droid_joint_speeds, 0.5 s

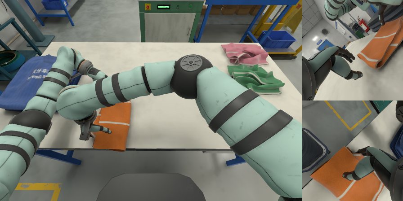R joints 106 -3 -88 74 116 -82 32, 329 184 837, 0 -53 -85, 0 85 -53, 52, tips 12 11 104, 18 76 105, 4 76 105. L joints 55 34 -13 59 150 -134 -38, 530 190 857, -15 -39 -91, 32 85 -42, 43, tips 13 -12 105, 18 -67 105, 4 -67 106. Torso joints 199. Base. Head 0 46. Camera 166 2 1307, 56 0 -83, 0 -100 0

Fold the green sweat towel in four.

[0.05, 0.20, 0.08, 0.35, -0.14, 0.16, 0.19, 0.44, 0.000, 0.000, 0.000, 0.000, -0.019, 0.002, -0.001, -0.022, 0.000, -0.22, 0.22, 0.19, 0.73, -0.40, 0.54, 0.43, 0.46, 0.000, 0.000, 0.000, 0.000, 0.000, 0.000, 0.000, 0.000, 0.000, 0.001, 0.000, 0.000, 0.000, 0.00, 0.00]
